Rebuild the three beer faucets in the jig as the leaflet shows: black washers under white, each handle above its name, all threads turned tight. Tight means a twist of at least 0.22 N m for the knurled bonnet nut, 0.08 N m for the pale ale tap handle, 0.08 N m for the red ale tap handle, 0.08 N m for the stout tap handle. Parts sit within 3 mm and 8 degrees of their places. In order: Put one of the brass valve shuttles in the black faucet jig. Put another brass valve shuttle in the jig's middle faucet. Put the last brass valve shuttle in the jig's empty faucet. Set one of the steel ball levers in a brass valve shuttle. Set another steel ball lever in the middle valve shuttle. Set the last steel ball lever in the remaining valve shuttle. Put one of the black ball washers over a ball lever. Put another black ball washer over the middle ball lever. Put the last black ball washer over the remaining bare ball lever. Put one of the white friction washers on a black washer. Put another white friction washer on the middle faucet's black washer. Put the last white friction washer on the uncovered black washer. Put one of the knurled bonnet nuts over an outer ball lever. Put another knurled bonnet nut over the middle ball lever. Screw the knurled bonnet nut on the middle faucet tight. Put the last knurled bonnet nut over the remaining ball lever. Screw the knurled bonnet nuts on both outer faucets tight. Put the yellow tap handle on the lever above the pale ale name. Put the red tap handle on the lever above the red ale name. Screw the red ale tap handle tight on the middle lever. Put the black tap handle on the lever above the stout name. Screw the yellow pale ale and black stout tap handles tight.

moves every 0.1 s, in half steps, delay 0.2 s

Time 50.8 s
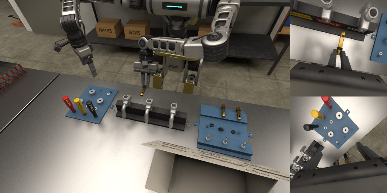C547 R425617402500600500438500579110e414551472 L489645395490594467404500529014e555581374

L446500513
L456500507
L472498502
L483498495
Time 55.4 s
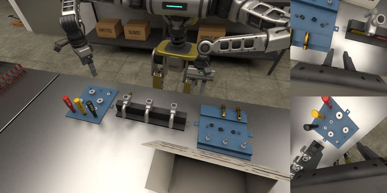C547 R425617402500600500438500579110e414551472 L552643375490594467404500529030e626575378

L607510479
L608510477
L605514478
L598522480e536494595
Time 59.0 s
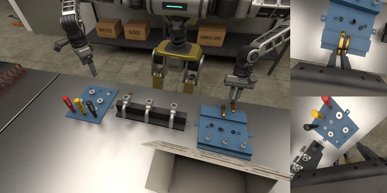C547 R425617402500600500438500579110e414551472 L587650369490594467404500529014e656572414

L403492529e420506392
L403492529
L401492528
L403494531502500501500
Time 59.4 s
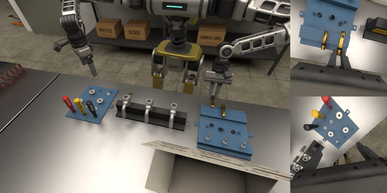C547 R425617402500600500438500579110e414551472 L566648375490594467404500529014e642574392

L403492529
L403492529
L401494528
L402494526
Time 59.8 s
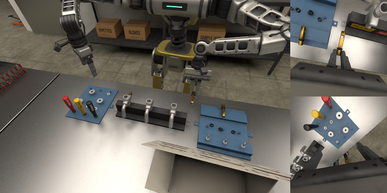C547 R425617402500600500438500579110e414551472 L545646381490594467404500529014e618577374

L408494522
L416494516
L434496509
L455498503
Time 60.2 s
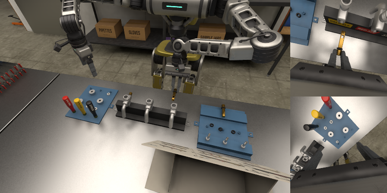C547 R425617402500600500438500579110e414551472 L524645386490594467404500529014e593580367

L479498500
L494498498
hold
hold
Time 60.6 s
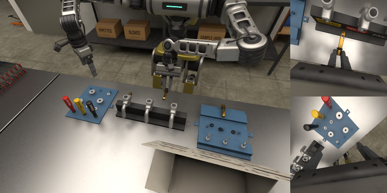C547 R425617402500600500438500579110e414551472 L516645387490594468404500529014e582581367

hold
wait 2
L484500505
L465500510
L450500512
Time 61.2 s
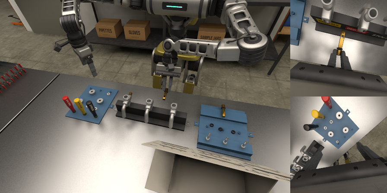C547 R425617402500600500438500579110e414551472 L516645387490594467404500529014e582580367

L446500513
L458500508
L472500502
L483500495
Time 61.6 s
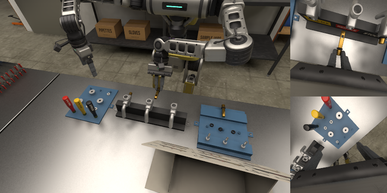C547 R425617402500600500438500579110e414551472 L505645389490594467404500529014e572581368

L488500490
L492498485
L496498484
L499500489
